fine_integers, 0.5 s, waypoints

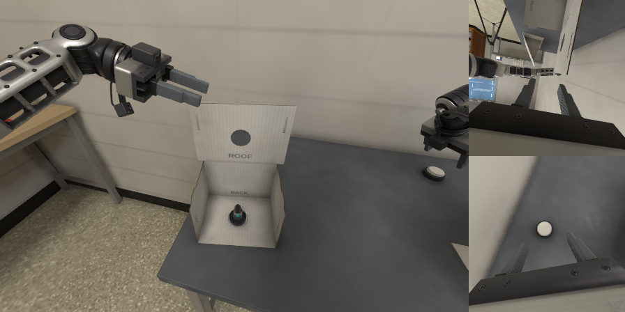R 358 -742 108, -4 -54 -84, -100 1 4, 76. L 472 -60 330, -38 -87 -31, 91 -42 5, 44. Base. Head -17 40. Camera 121 -24 466, 73 -22 -64, -29 -96 0
35777,-74235,10797,18853,-18792,5117,7633,47173,-6022,33015,18035,11116,-12624,4434,0,0,0,-2926,6962

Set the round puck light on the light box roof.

36071,-79399,6228,17736,-19478,5641,7633,48476,-9776,32711,16746,11651,-13079,4434,-2,-3,-3,-2924,6961
